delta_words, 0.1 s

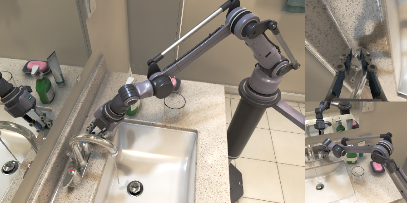R -188 696 475, -56 83 -2, 71 46 -53, 20. Camera 751, 2 74 67, 100 -2 0

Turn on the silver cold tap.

R right 6 down 2 near 4 cw 7 close 11
